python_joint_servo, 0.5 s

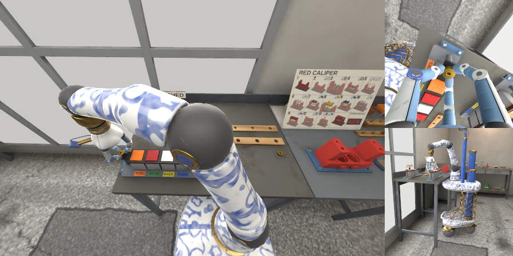R joints -61 22 3 83 -1 75 67, 281 429 976, 0 0 -100, 100 -7 0, 18, tips 0 -18 146, 15 9 146, -14 9 146. Torso joints 420. Base. Head 0 50. Camera 17 152 1440, 64 0 -77, 0 -100 0
arm.servo_j([-1.059, 0.386, 0.047, 1.454, -0.016, 1.302, 1.177])
arm.gripper.move(0.018)
arm.move_thumb(0.000, -0.018, 0.146)
arm.move_index(0.015, 0.009, 0.146)
arm.move_middle(-0.014, 0.009, 0.146)
torso.move(0.420)
base.move(0.000, 0.000, 0.000)
head.move(0.002, 0.874)

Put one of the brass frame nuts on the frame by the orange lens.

arm.servo_j([-1.187, 0.391, -0.129, 1.451, 0.056, 1.305, 2.219])
arm.gripper.move(0.004)
arm.move_thumb(0.000, -0.003, 0.138)
arm.move_index(-0.008, -0.003, 0.132)
arm.move_middle(0.008, -0.004, 0.132)
